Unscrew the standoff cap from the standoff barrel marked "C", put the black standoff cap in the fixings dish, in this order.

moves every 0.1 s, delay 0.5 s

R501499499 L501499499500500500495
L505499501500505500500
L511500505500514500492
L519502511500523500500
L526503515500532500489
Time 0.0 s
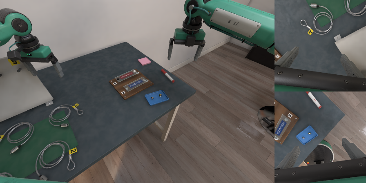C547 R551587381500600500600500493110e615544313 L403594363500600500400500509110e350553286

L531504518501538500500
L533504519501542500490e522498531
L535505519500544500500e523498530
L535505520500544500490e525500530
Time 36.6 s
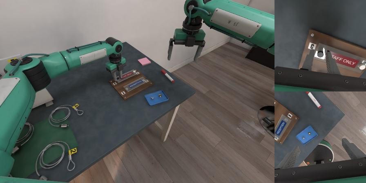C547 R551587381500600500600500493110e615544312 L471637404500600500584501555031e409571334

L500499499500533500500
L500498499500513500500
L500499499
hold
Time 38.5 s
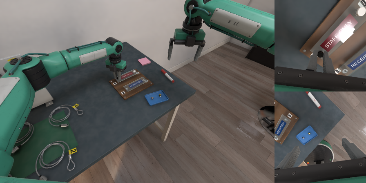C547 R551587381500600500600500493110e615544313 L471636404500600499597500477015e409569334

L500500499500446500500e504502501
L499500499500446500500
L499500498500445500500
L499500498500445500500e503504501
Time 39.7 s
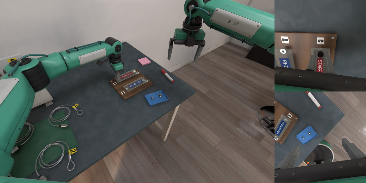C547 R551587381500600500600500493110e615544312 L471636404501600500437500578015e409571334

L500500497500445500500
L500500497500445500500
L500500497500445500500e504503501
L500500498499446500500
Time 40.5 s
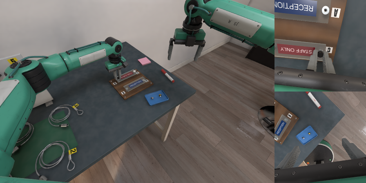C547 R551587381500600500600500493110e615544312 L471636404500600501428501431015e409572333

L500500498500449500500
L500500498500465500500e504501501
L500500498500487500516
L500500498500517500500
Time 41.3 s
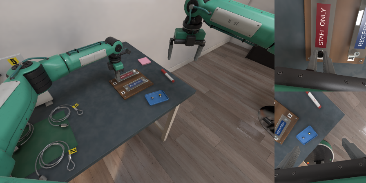C547 R551586381500600500600500493110e615543312 L471636404500600500550500413016e409574333

L500498499500555500500
L500499499500555500500e503497501
L499499499500555500500
L499498499500555500500
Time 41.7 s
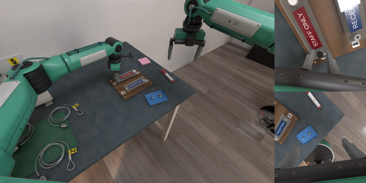C547 R551586381500600500600500493110e615544312 L471636404500600500481500402031e409573333

L500499498499555500500
L500499499499555500500e506499502
L500499499500555500500
L500499499500555500500
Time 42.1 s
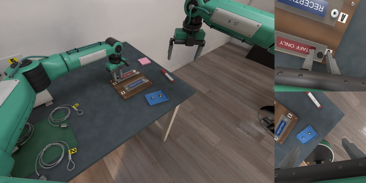C547 R551586381500600500600500493110e615544312 L471636404500600501415500448031e409572334

L500499498500555500500e504497502
L500499499500556500500
L500498499500555500500
L500499499500555500500
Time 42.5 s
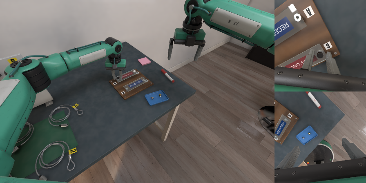C547 R551587381500600500600500493110e615544312 L471636404500600500404500528031e409572334

L500499499500555499500e504499501
L500499499500555499500
L500499499500555500500
L500500498500555500500e505500502
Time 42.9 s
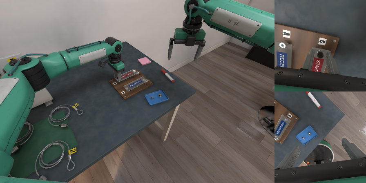C547 R551586381500600500600500493110e615543312 L471636404500600500456500590031e409570334

L500498499500555500500
L499498499501555500500
L500499499501555500500e503499501
L500499499500555500500
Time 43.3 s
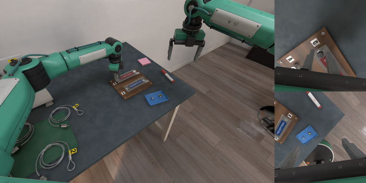C547 R551587381500600500600500493110e615544312 L471637404500600499537501593031e409571334

L500498499500555500500
L500500498500555500500e503499501
L499500499500551500470
L499498499500533500500
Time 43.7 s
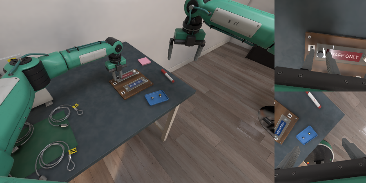C547 R551587381500600500600500493110e615544312 L471636404500600500593500536031e409570334

L500499499500514500500
hold
hold
L500499499500477499500
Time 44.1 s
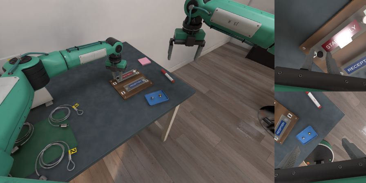C547 R551587381500600500600500493110e615544312 L471636404499600500590501457020e409569334

L500499499500454499500e503500501
L500499499500446500500
L500499499500445500500
L500499499500445500500
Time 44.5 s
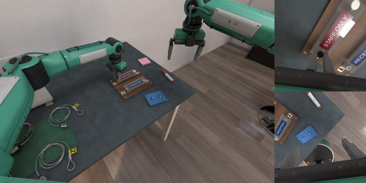C547 R551587381500600500600500493110e615544312 L471636404499600500584501446015e409569334

L500499499500446500500e504502501
L500499499500446500500
L500499499500445500500
L499499499500445500500e503501501
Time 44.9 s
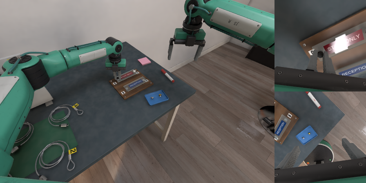C547 R551586381500600500600500493110e615543312 L471636404500600500598500518015e409569334

L499499498500445500500
L499499498500445501500
L499499498500445501500
L499499498500445500500e504503501
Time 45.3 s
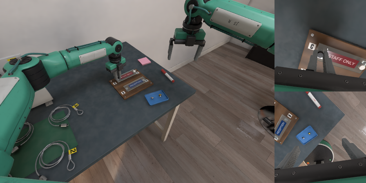C547 R551586381500600500600500493110e615543312 L471636404500600499554500584015e409570334

L500499498500445500500
L500499498500445500500e504502501
L500499498500446500500
L499499498500446500500
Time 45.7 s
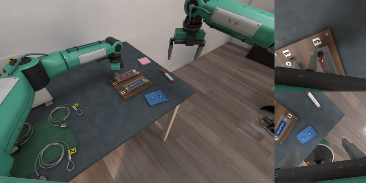C547 R551586381500600500600500493110e615543312 L471636404500600500474500597015e409571334

L500499498500445500500e504502501
L500499498500445500500
L500499498500445500500
L500499497500445500500e503502501
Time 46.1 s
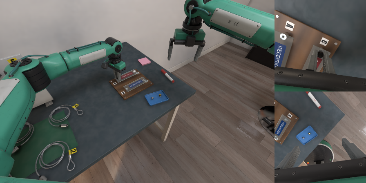C547 R551587380500600500600500493110e615544312 L471636404501600500411500546015e409571334

L500499497500445500500
L500499498499446500500
L500499498499446500500e505501501
L500499498500445500500
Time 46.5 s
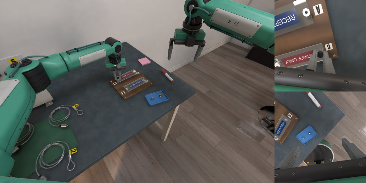C547 R551587380500600500600500493110e615544312 L471636404501600501406501466015e409573333

L500499498500445500500
L500499498500445500500
L500499498500448500500e506504502
L500499498500465500500
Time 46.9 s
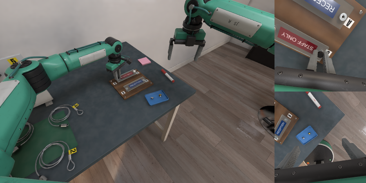C547 R551586381500600500600500493110e615543312 L471636404500600501461501408015e409572334

L500499498500487500515
L500499498499517500500
L500499499499542500500e505496502
L500499499500553500500
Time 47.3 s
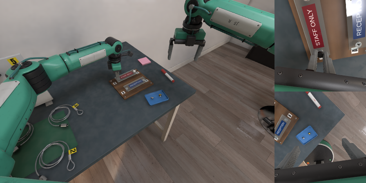C547 R551586381500600500600500493110e615543312 L471636404500600501540501408015e409574333

L500498500500555500500
L500498499500556500500
L500499499500555500500e503497501
L500499499500555500500
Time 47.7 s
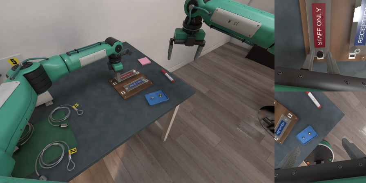C547 R551586381500600500600500493110e615544312 L471636404500600500523500403030e409573334

L500498499500555500500
L500499498500555499500
L499499499500555500500e503498501
L499499499500555500500
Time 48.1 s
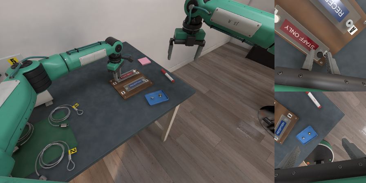C547 R551586381500600500600500493110e615543312 L471636404500600500443500418030e409572334

L500498499500555500500
L500499499500555500500e505500502
L500499499500555500500
L500499499500555500500e505497502
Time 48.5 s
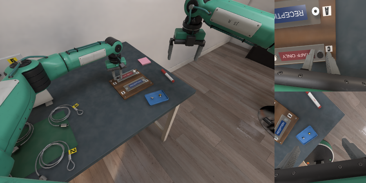C547 R551587381500600500600500493110e615544312 L471636404500600501401500487030e409572334

L500499499500555500500
L500498499500555500500
L500499498500555500500
L500499499500555500500e504498501
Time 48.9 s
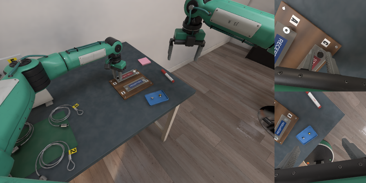C547 R551587381500600500600500493110e615544312 L471636404501600500423500564030e409571334

L500499499500555500500
L500498499500555500500
L500499498500555500500e504500501
L500499499500555500500
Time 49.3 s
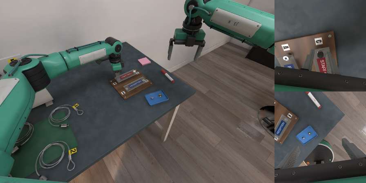C547 R551587381500600500600500493110e615544312 L471636404500600499496501600030e409571334

L500498499500555500500
L500499499500555499500e503500501
L499499499500555499500
L499499499500555500500e502498500
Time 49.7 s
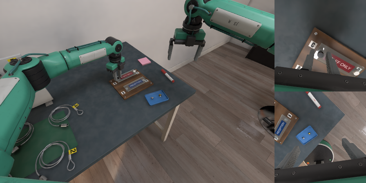C547 R551587381500600500600500493110e615544312 L471636404500600499571501570030e409570334

L500499498500552500470
L500498499500533500500
L500499499500513500500
hold
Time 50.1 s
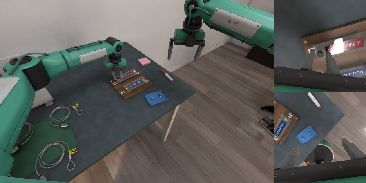C547 R551587381500600500600500493110e615544312 L471636404500600499600500495030e409569334

hold
hold
hold
L500499499500477500500
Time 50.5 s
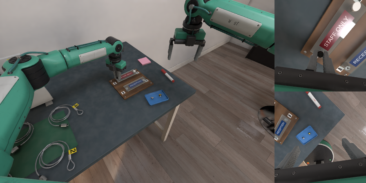C547 R551586381500600500600500493110e615543312 L471635404499600500585500447015e409569334

L500499499501455500500e503500501
L500499499501446500500
L500499499500446500500
L500499499500446500500e504502501
L500499499500446500500
L500499499500446500500
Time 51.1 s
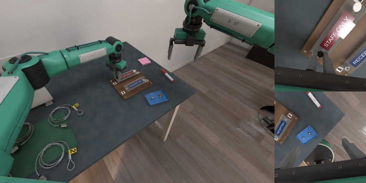C547 R551586381500600500600500493110e615544312 L471635404499600499595500467015e409568334

L499499499500445501500e505503501
L499499499500445501500
L499499499500446500500e503501501
L499499498500446500500
